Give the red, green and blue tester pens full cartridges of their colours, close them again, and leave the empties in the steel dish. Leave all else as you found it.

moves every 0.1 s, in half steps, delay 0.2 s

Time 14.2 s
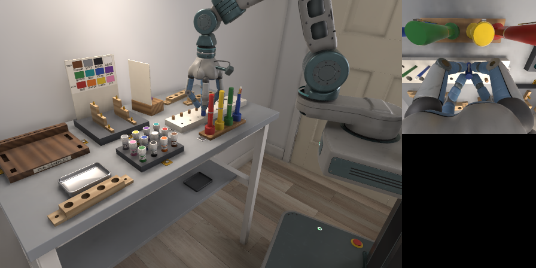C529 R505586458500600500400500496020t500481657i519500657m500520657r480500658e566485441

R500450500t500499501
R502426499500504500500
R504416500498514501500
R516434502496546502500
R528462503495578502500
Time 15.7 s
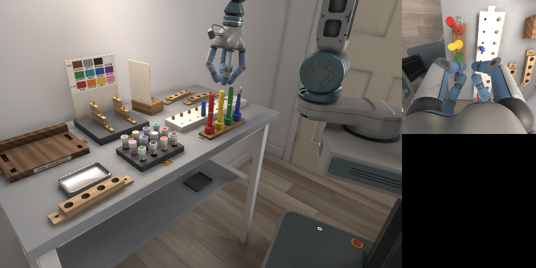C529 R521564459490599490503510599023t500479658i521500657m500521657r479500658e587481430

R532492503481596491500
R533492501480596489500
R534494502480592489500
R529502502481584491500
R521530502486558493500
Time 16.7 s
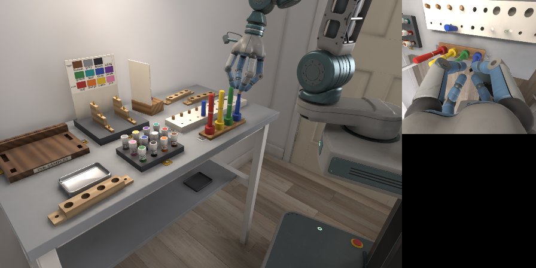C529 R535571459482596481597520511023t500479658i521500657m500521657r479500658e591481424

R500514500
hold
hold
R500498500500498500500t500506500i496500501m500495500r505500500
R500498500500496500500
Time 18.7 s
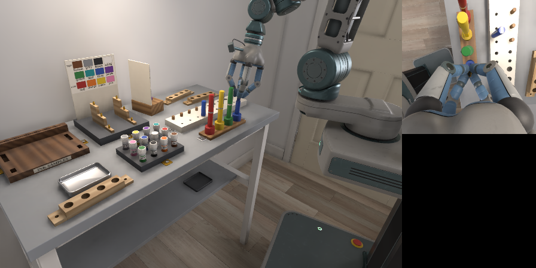C529 R536576460483597481497519598006t500489658i513500658m500514657r489500657e594481430

R497500499518398521500
R497500499519398522500
R497498499519398522500t500516491i474500484m501475485r521500487
R497498499518398521500
R497500497518398521500i474500483m501474483
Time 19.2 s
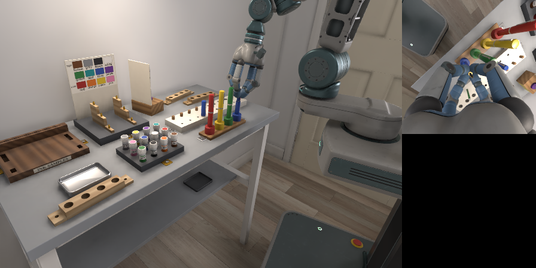C529 R536576460483597481416495554006t500490657i514500658m500514658r489500656e598481434

R497498497518398521500
R497498497518398521500
R497500497518398521500
R498498496518398521500
R498498496518398521500
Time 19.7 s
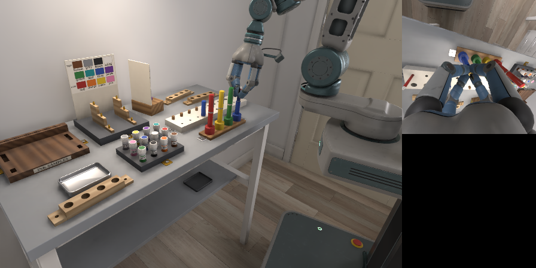C529 R536576460483597482416476452006t500490657i513500658m500515658r489500656e602481441

R498500496518398521500
R498498496518396521500t500514492i475501484m501473483r521501487
R500498496518396521500
R500500496516398521500i475501485m501473483r521501487
R500500496515406519500i476502484m501472482r522502486
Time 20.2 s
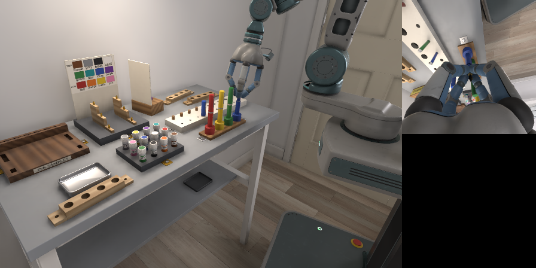C529 R535576460483597482488480403006t500490657i513500657m500515658r488500657e605481446

R500500496509440511500t500514493i476502485m501472482r522502486
Ri476502485m501472482r522502486
Ri476502485m501472482r522502486
R501500497498500501500i476502485m501472482r522502486
Ri476502485m501472482r522502486
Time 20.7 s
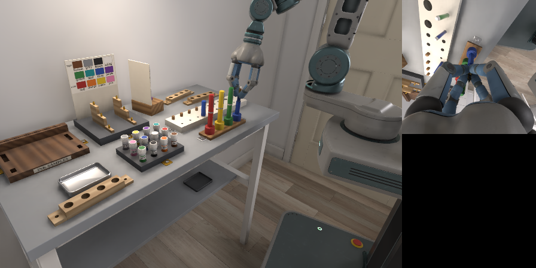C529 R535576460483597482542490410006t500490657i513500657m500515658r488500657e606481449

Rt500510494i482502489m501478487r517502489
R500500496498504501500t500504498i494501497m500492496r506501497
R501500497497508499500t500499500i501500500m500501500r499500500
R501496497496526495500t500497500i503500500m500503500r497500500
R501490497491548491500t500495500i504500500m500505500r495500500
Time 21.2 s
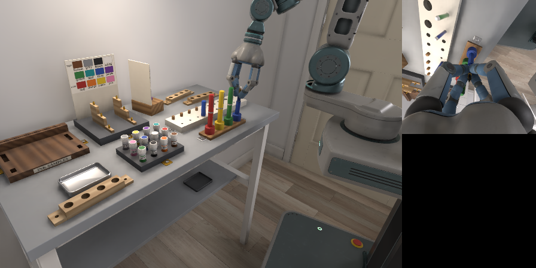C529 R535576460482597481541490409008t500489658i514500658m500516659r487500658e606481449

R501490497485574485500t500492500i506500500m500505499r494500500
R500492500481596482500t500493499m500502499r496500500
R498496501480604480500t500497500i501500500m500499499
R500498500479604478500e486500473
R500500500479606478500
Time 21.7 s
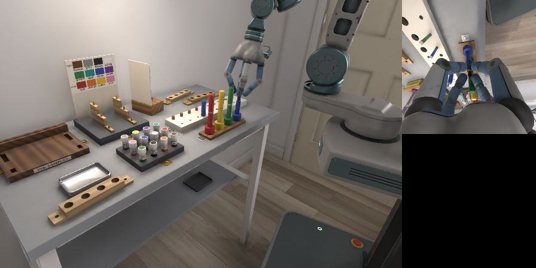C529 R535574459482597481479478405022t500480657i520500658m500521658r481500657e606481446

R500500500482606479500t500501500
R500500500482604479500
R500500500480604480500
R500500500480604480500
R500500500479604478500
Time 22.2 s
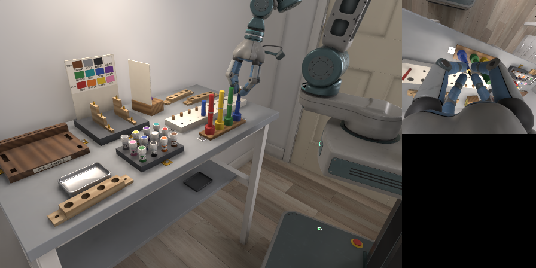C529 R535574459482597481404479481019t500481657i519500658m500519657r481500657e602482438

R500500500479606478500
R500500500480606480500
R500500500482604479500
R500500500482604479500
R500500500480604480500
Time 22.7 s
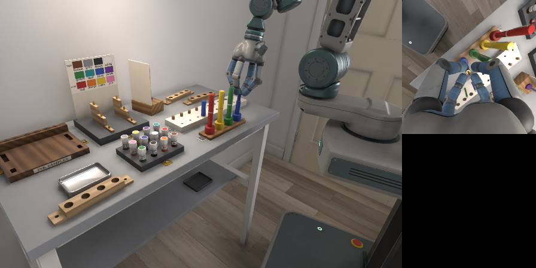C529 R535574459482597481425499566019t500481657i519500658m500519657r481500657e599482434

R500500500480604480500
R500500500480606480500
R500500500480606480500
R500498500480604480500
R500500500481604478500
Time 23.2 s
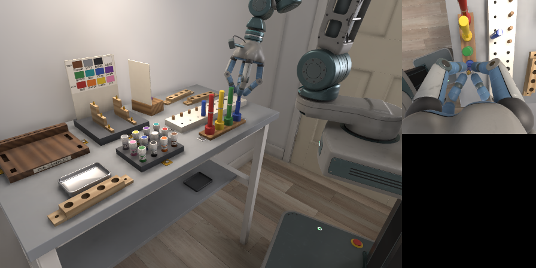C529 R535574459482596481525523594019t500481657i519500658m500519657r481500657e594481428

R500500500481604478500
R500502500480604480500
R500508500480606480500
R500514500483598481500
R500512500490560487500
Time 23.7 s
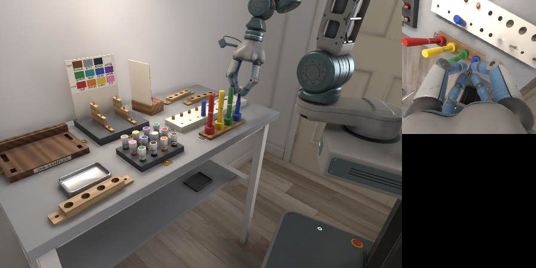C529 R535574459482596480594522524019t500481657i519500658m500519657r481500657e590481425

hold
R501500502500504500500
hold
hold
R500500500500496500500t500505500i495500500m500495500r505500500
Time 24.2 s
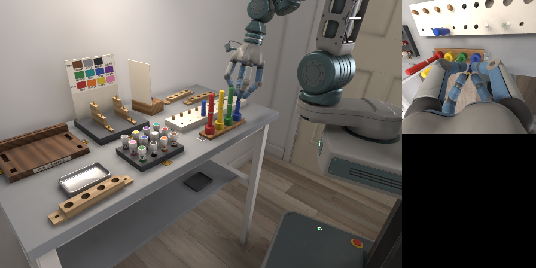C529 R535576459482597481598518497019t500481657i519500658m500519657r481500657e589481425

R500500500500494500500
R500500500503494501500t500505500i495500500m500495500r505500500
R500500500503490503500t500505500i495500500m500495500r505500500
R500500500505470506500t500501500i494500500m500499500r501500500
R500500500509446509500t500503498i495500497m500494497r505500497
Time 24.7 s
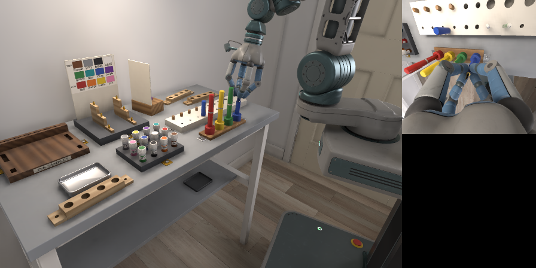C529 R535576459482597481598518501010t500486658i515500658m500515658r485500658e589481425

R500500500513424514500t500507495i488500493m500487493r512500493
R499500498517406519500t500512493i483500489m500482489r518500489
R500498500520398520500i482500489m500482489
R500498500521396522500
R500498500518396521500m500483490r516500491
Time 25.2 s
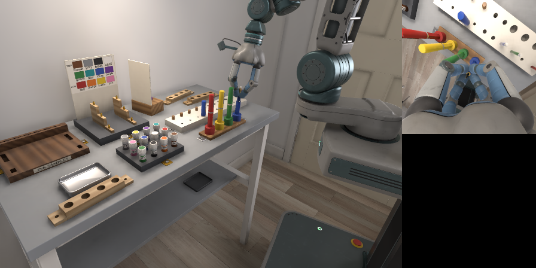C529 R535576459483597481567525570007t500487657i513500657m500513657r487500657e591481427

R500498500518396521500
R498498501518396521500
R498498501518396521500
R498498501518396521500
R500498500519396522500
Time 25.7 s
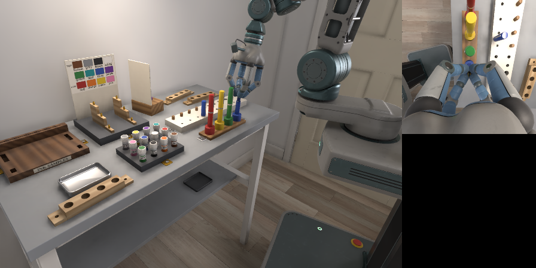C529 R535576459483597481484516597007t500488657i513500657m500513657r488500656e594481430

R500498500519396522500
R500498500518396521500
R500498500520396520500
R500498500518396521500
R500498500518396521500
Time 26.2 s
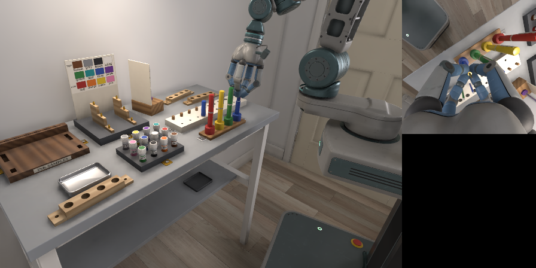C529 R535576460483597481409492540006t500488656i513500658m500513657r488500656e599481435

R500500500518398521500
R500498500519398522500
R499498498518396521500
R499498498520396520500
R500500500518396521500
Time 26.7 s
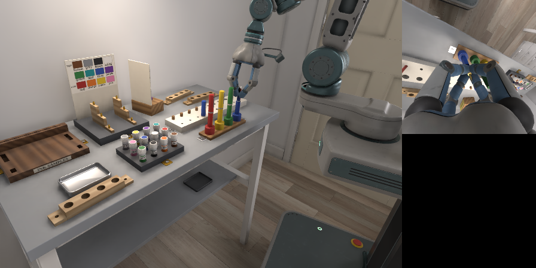C529 R535576460483597481426475438007t500488656i513500657m500514657r488500656e603481442

R500498500519396522500
R500498500519396522500
R499500498518396521500t500509496m500481489
R499500498517404519500
R500500500510440513500
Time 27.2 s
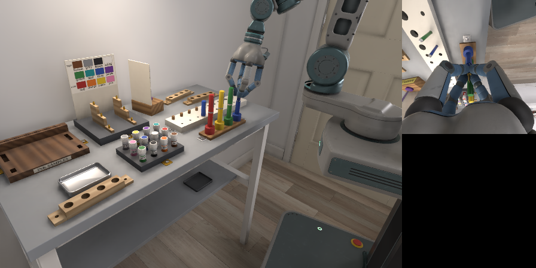C529 R535576460483597481507482402006t500488656i512500657m500514657r487500657e606481447

hold
R499500498501498502500
hold
hold
R500500500498502501500t500507496i487500493m500486492r514500493
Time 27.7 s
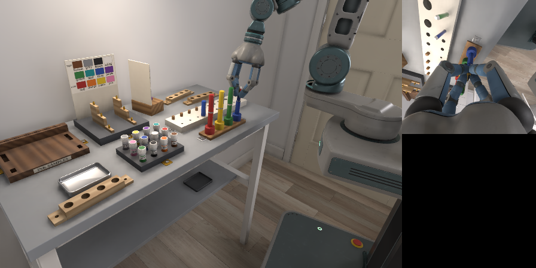C529 R535576460482597482542491410006t500488657i512500657m500513657r486500657e607481449

R500498500497508499500t500502499i496500498m500495498r505500498
R500494500495526494500t500499500i501500500m500501500r499500500
R499490498491548491500t500497500i503500500m500503500r497500500
R499488498485574487500t500496499i504500499m500504499r496500499
R500490500481594482500t500497499i502500499e491500475
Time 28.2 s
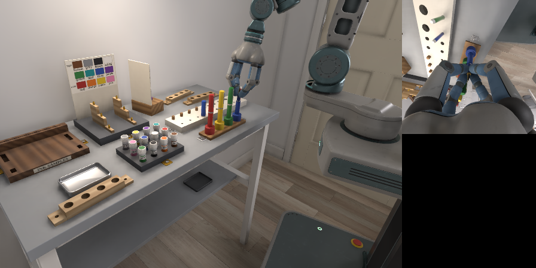C529 R535575460483597481529487405010t500486657i514500657m500515658r485500658e607481449

R501496502480602480500t500498500m500502500
R500500500482604479500t500498501i502500501
R500500500481606478500
R500500500479606478500i502500501
R500500500480604480500
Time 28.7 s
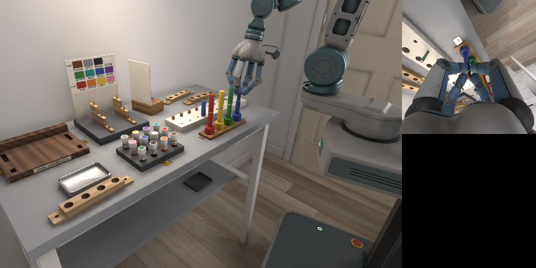C529 R535573459482597481442474423018t500482657i517500657m500518657r481500657e605481443

R500500500480604480500
R500500500480604480500
R500500500479604478500
R500500500479604478500
R500500500482604479500
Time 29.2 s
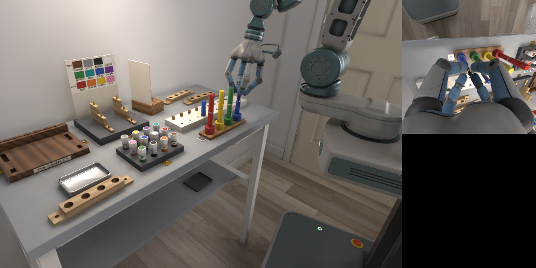C529 R535573459482597481402484512018t500482657i518500657m500519657r481500657e602481438

R500500500482606479500
R500500500480606480500
R500500500480604480500
R500500500480604480500
R500500500479604478500
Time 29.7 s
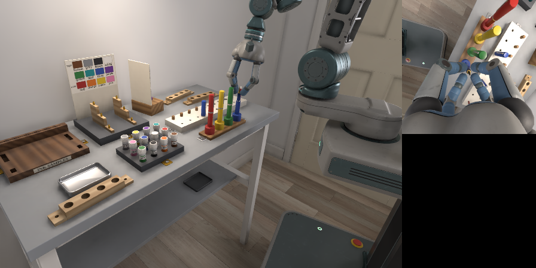C529 R535573459482597481456510589018t500482657i518500657m500519657r481500657e598481432

R500500500479604478500
R500500500482606479500
R500498500482606479500
R500500500482604479500
R500502500480604480500
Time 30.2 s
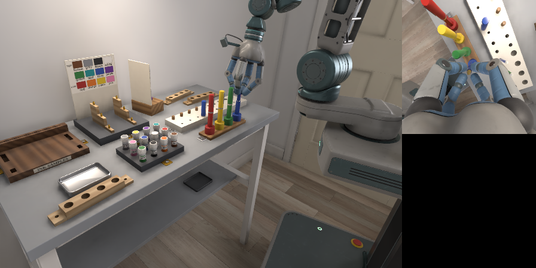C529 R535573459482597481553526581018t500482657i518500657m500519657r481500657e593481428

R500508500480604480500
R500514500482598479500
R500512500490562487500
hold
R500500500500502500500
